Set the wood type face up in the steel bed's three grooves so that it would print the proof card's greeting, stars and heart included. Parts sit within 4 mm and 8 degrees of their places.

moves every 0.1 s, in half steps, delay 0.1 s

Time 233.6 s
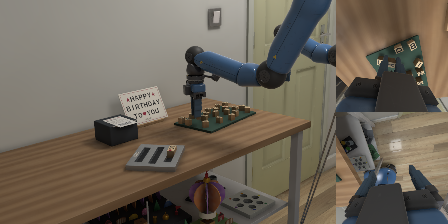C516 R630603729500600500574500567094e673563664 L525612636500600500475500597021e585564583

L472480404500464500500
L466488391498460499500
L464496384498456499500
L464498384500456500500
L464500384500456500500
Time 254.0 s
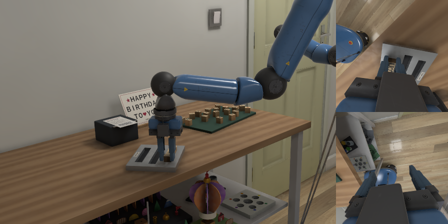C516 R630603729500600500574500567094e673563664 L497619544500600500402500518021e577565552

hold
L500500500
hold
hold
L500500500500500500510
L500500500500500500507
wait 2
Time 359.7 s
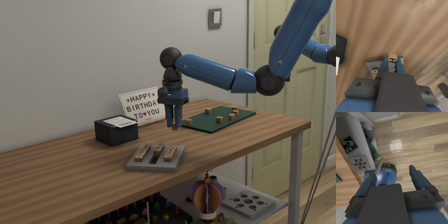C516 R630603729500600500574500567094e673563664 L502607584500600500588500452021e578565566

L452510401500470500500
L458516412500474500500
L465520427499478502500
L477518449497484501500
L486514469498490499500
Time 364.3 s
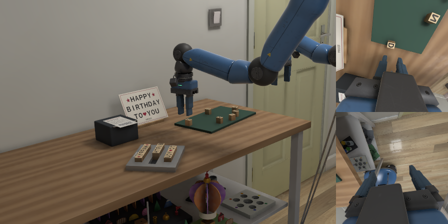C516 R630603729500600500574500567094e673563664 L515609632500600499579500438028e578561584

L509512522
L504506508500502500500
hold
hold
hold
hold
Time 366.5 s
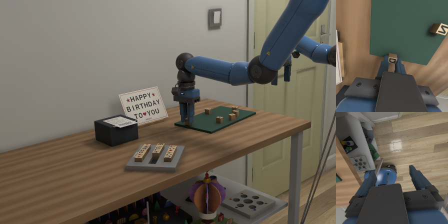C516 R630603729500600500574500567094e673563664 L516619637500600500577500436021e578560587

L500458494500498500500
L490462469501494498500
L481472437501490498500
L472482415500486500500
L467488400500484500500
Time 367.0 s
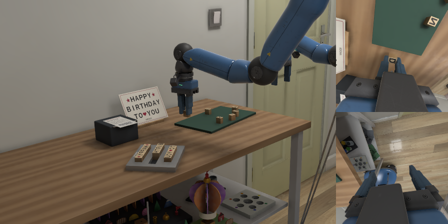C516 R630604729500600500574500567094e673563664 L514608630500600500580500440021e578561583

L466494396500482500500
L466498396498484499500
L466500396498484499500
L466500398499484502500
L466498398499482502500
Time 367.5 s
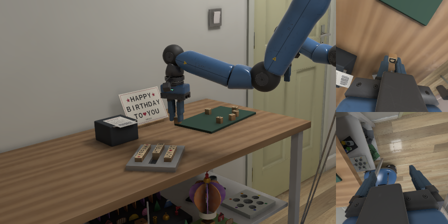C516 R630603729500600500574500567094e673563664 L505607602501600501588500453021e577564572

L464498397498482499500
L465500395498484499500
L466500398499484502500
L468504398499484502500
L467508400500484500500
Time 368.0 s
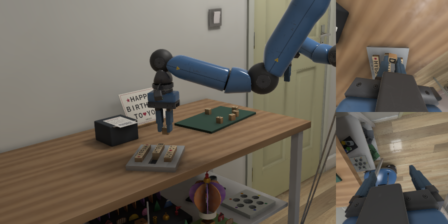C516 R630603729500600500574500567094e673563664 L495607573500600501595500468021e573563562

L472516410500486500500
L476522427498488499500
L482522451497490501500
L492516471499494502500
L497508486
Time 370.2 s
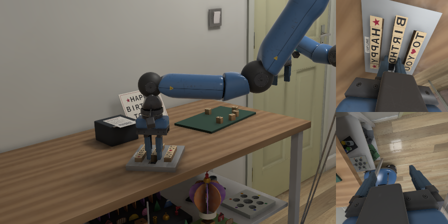C516 R630603729500600500574500567094e673563664 L487620550500600500598500481021e567560554

hold
L500488500
L502468501
L511460517
L528464545500504500500
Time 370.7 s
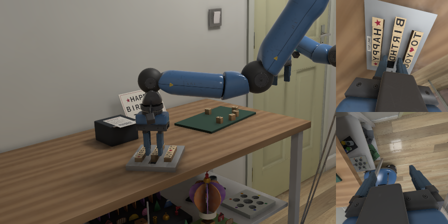C516 R630603729500600500574500567094e673563664 L487616551500600500598501481028e567560554

L545472568501508498500
L555476587501510498500
L561482595500510500500
L564488597500510500500
L564494598501510498500
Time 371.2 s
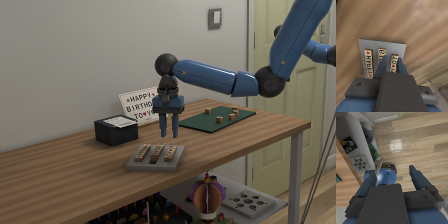C516 R630603729500600500574500567094e673563664 L501609573499600500596500473028e578565561

L562496598501508498500
L562496598500508500500
L562498598500510500500
L562498598501510498500
L562498596501510498500
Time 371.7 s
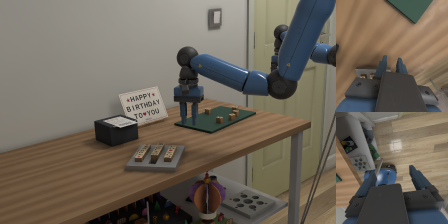C516 R630603729500600500574500567094e673563664 L519608600500600499594500465028e589569568

L562496598503510499500
L562496598502510501500
L562498598500510500500
L562498598501510498500
L561498600503510499500
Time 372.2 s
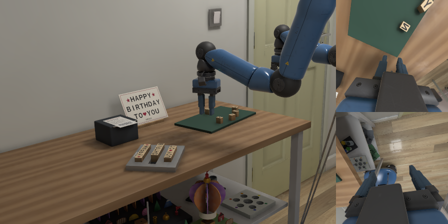C516 R630603729500600500574500567094e673563664 L536607627500600499590500456028e594569575

L559498599502510501500
L562498598500510500500
L562500598501510498500
L562502598503510499500
L562506598503508499500
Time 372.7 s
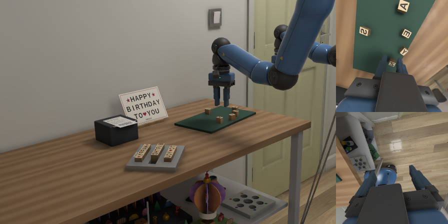C516 R630603729500600500574500567094e673563664 L552607651500600499586500448028e595566587

L558510590500508500500
L550514578500508500500
L537514561503506499500
L523512541503504499500
L513508522
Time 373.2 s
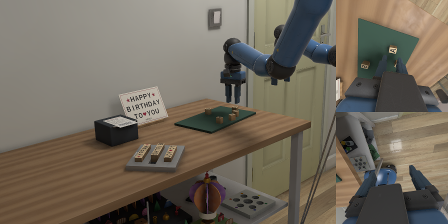C516 R630604729500600500574500567094e673563664 L567611675500600500581500442028e597560601

hold
L500500500
L501500498500502500500
hold
L500500500
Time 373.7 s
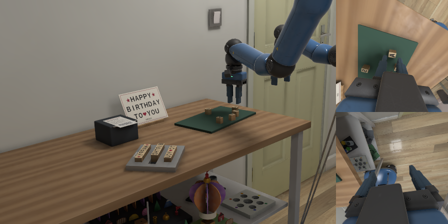C516 R630603729500600500574500567094e673563664 L568612677500600500581500441028e597559603

L500508500
L500522500
L501530498
L501528498
L500522500
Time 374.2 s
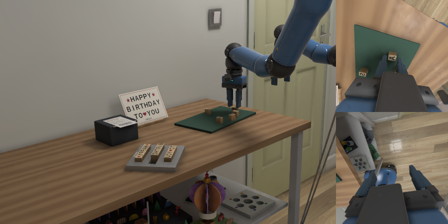C516 R630603729500600500574500567094e673563664 L568617677500600500581500441028e597559602

L500512500
L500504500500500500471
hold
hold
L500500500
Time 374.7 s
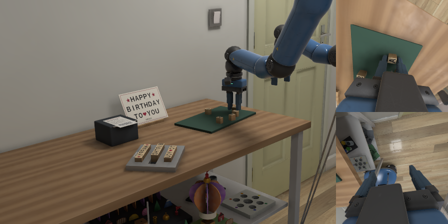C516 R630603729500600500574500567094e673563664 L568619677500600500581500441028e597559602

hold
hold
L500492500
L500480500
L500468500
L501460498
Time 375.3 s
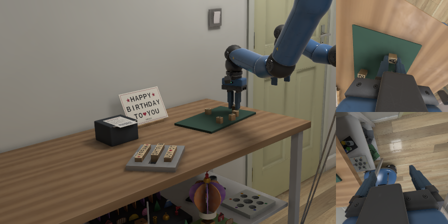C516 R630603729500600500574500567094e673563664 L568617677500600500581500441021e597559602

L490460481500498500500
L471470453500496500500
L453480425500492500500
L443486406500490500500
L438490398498490499500
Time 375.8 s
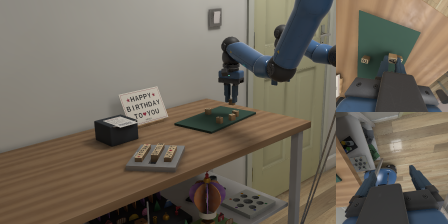C516 R630604729500600500574500567094e673563664 L562608668500600500583500444021e596562596

L438494398498490499500
L437496400499490502500
L437498400499492502500
L438500398498492499500
L438502398498490499500
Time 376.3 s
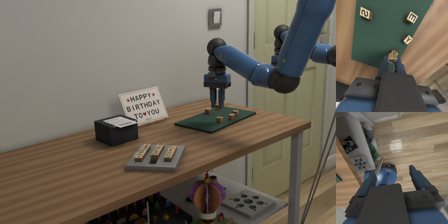C516 R630603729500600500574500567094e673563664 L545606640500600501587500451021e595568580

L436500397499490502500
L436500397499490502500
L437500400498490499500
L437500400498490499500
L437500400499490502500
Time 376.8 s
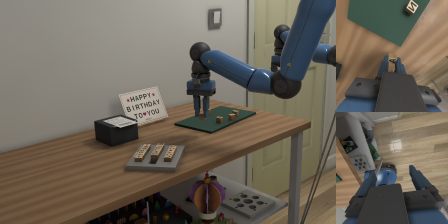C516 R630603729500600500574500567094e673563664 L527607611501600501592500460021e593569571

L436500397499490502500
L436500397497490501500
L435500399497490501500
L435500399500490500500
L435502399500490500500
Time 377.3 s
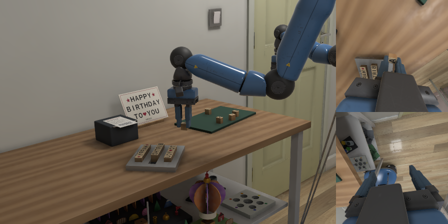C516 R630603729500600500574500567094e673563664 L510607583500600500595500469021e585568564

L435506399497490501500
L435510399497490501500
L441512405499492502500
L449516419499492502500
L461518438499494502500
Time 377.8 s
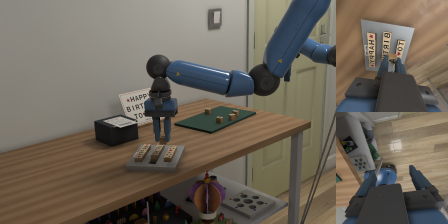C516 R630603729500600500574500567094e673563664 L494609558501600500597499477021e572562556

L472516460500496500500
L484512479
L494504493
hold
hold
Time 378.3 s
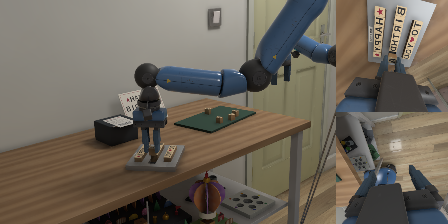C516 R630603729500600500574500567094e673563664 L486613545501600501598499481021e565558552

hold
L500512500
L502524501
L502524501
L500520500
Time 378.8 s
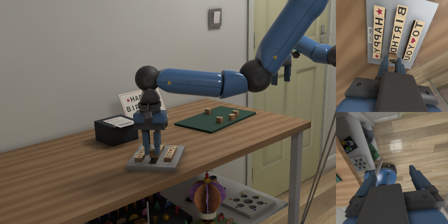C516 R630603729500600500574500567094e673563664 L486615545501600500598500481021e566559552

L500516500
L500514500
L500510504
L502506507
hold
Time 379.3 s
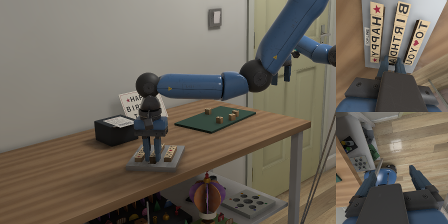C516 R630603729500600500574500567094e673563664 L486620546500600500598500481021e566559552

hold
L502500501500500500500
hold
L500500500500500500510
L500500500500500500507
hold
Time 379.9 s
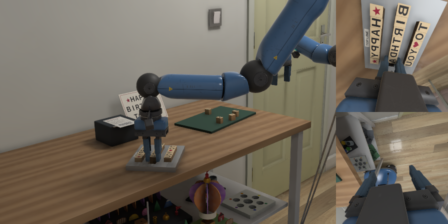C516 R630603729500600500574500567094e673563664 L486620546500600500598500481021e566559553

hold
L500496500
L500480500
L504462506500498500500
L521458529500494500500
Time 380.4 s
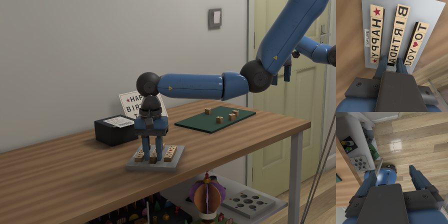C516 R630603729500600500574500567094e673563664 L486619546500600500598500481028e566559553

L541464556500488500500
L558472579500484500500
L566480593500480500500
L568486598500480500500
L570492599501480498500
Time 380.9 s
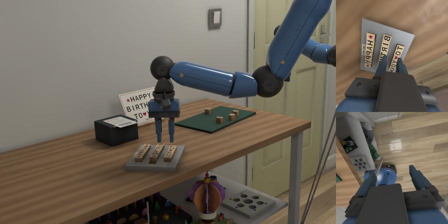C516 R630603729500600500574500567094e673563664 L498610563499600500600501493028e577565559

L570496599501480498500
L572496599501480498500
L572496599501480498500
L572498599500480500500
L570498599502480501500
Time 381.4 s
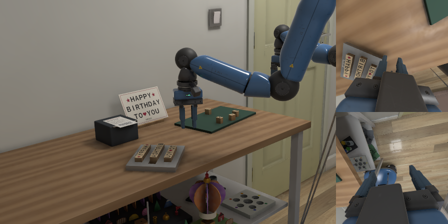C516 R630603729500600500574500567094e673563664 L518608590500600499599500512028e591570565

L569498601503480499500
L569498601501480498500
L570498599501480498500
L570498599502480501500
L569500601502480501500
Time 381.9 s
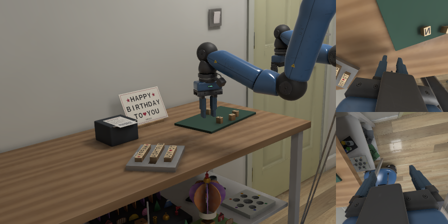C516 R630603729500600500574500567094e673563664 L537607617500600499595500531028e598571570

L569504601501480498500
L568508598501482498500
L561512589503484499500
L551516575502484501500
L536516552500488500500
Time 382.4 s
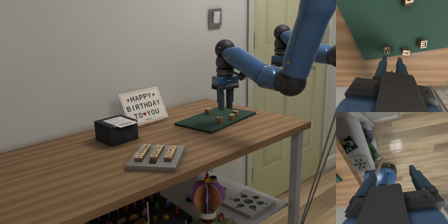C516 R630603729500600500574500567094e673563664 L555609643500600500588500547028e600569579

L522512532501494498500
L510508514
L502502505
L499500502502500501500
hold
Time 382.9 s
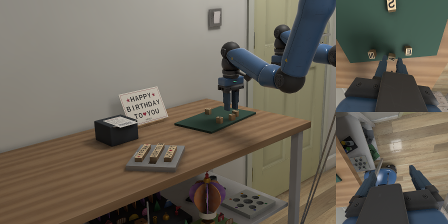C516 R630603729500600500574500567094e673563664 L561612651500600499586500552028e600568583

hold
L500514500
L501528498
L501532498
L500526500
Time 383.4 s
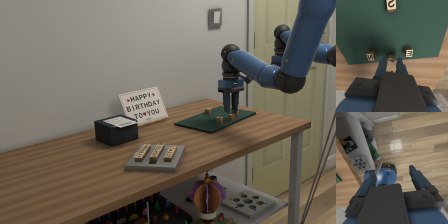C516 R630603729500600500574500567094e673563664 L561615651500600500586500552028e600568583

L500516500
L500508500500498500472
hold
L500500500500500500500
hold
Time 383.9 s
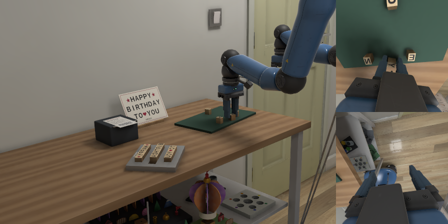C516 R630603729500600500574500567094e673563664 L561619652500600500585500553028e600568582

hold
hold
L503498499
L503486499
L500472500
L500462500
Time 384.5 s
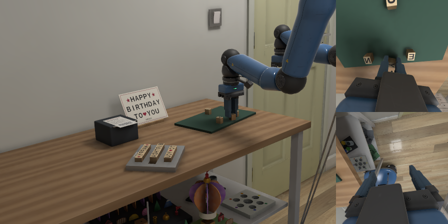C516 R630603729500600500574500567094e673563664 L561618651500600500585500552021e601568582

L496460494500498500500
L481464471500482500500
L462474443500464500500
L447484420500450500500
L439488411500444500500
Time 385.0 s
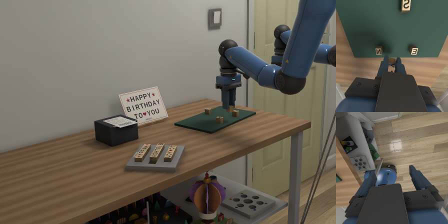C516 R630604729500600500574500567094e673563664 L557609645500600500577500564022e600569580

L437492406498442499500
L437496406498442499500
L438498409497442501500
L436500408499442502500
L435500405499442502500
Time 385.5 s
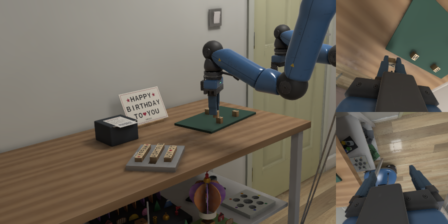C516 R630603729500600500574500567094e673563664 L539607620501600500532500595021e598571571

L437500406497442501500
L436500408498442499500
L434500407500442500500
L434498407499444502500
L437500406497442501500
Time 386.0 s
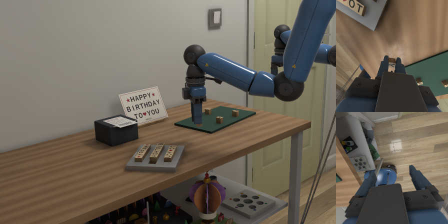C516 R630603729500600500574500567094e673563664 L522607594501600501477499597021e593570566

L436500408497442501500
L436500408499442502500
L434500407499442502500
L437502406500444500500
L436506408500444500500
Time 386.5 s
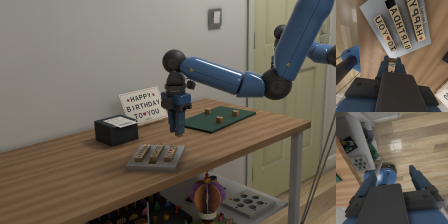C516 R630603729500600500574500567094e673563664 L504607568500600500429500570021e581567560

L437510410497444501500
L445516420497448501500
L454520434499456502500
L468518454499470502500
L480514473499482502500
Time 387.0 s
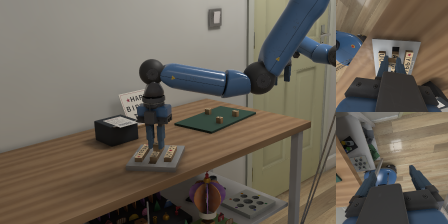C516 R630603729500600500574500567094e673563664 L488611545500600500404500527021e567560552

L492506488500490500500
L499502497
hold
hold
L499512502
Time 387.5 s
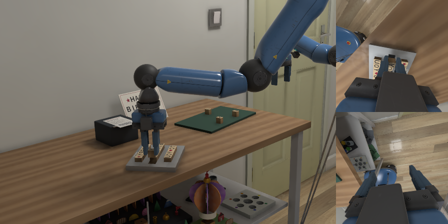C516 R630603729500600500574500567094e673563664 L486613541500600500402500518021e565558551

L499524502
L499524502
L500518500
L500514500
L500514500
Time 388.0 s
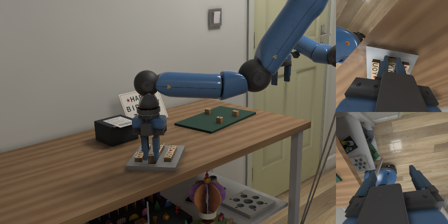C516 R630603729500600500574500567094e673563664 L485618541500600500402500518021e565558551

L500510500
L500506500
hold
hold
L500500500500500500510
L500500500500500500509
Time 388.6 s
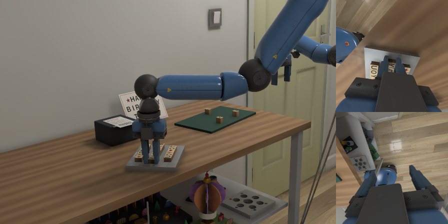C516 R630603729500600500574500567094e673563664 L485620541500600500402500518021e565558551

hold
hold
L501496498
L501480498
L501458503
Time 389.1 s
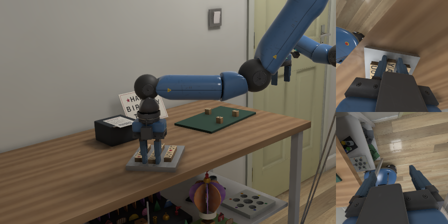C516 R630603729500600500574500567094e673563664 L485620541500600500402500518030e565558551

L500436513
L498422523
L496416528
L496418528
L499438521
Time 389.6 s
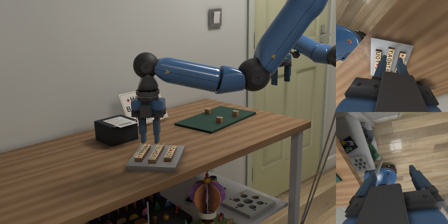C516 R630603729500600500574500567094e673563664 L485602546500600500402500518030e564557552

L500462513
L499482504500500500500
hold
hold
hold
